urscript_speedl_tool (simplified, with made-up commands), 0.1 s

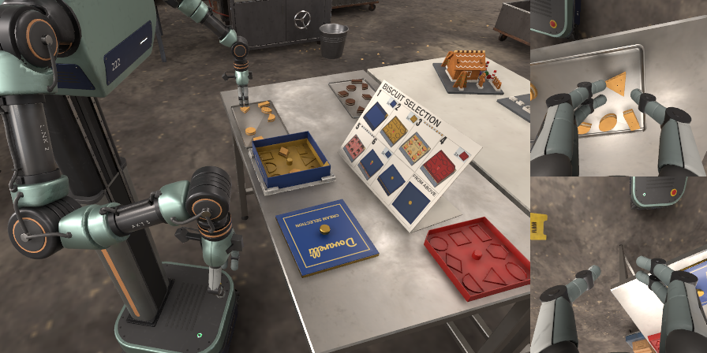R -106 636 429, 0 100 0, 18 0 98, 50, tips 0 -34 145, 12 33 146, -12 33 146. L -120 770 1407, 0 100 0, -4 0 100, 34, tips 0 26 145, 12 -25 146, -12 -25 146. Base. Camera 822, -2 65 76, 100 4 0

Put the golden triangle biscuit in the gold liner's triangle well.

right: speedl(in_tool([0.000, 0.000, 0.000, 0.00, 0.00, 0.00]), a=5)
right: rq_move(155)
right: set_thumb([0.000, 0.000, 0.000])
right: set_index([0.000, 0.000, 0.000])
right: set_middle([0.000, 0.000, 0.000])
left: speedl(in_tool([0.003, -0.005, 0.041, 0.00, 0.00, 0.00]), a=5)
left: rq_move(187)
left: set_thumb([0.000, 0.000, 0.000])
left: set_index([0.000, 0.000, 0.000])
left: set_middle([0.000, 0.000, 0.000])
set_base([0.000, 0.000, 0.00])
